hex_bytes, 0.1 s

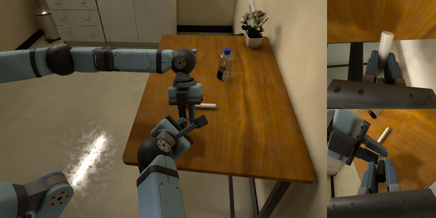R 26 493 439, 40 41 82, 67 49 -56, 17. L 47 522 499, 6 88 -47, 96 -19 -23, 17. Camera 642, -4 69 72, 100 5 0

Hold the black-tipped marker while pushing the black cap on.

8027F780C800800800FFB801800800800800800FFE
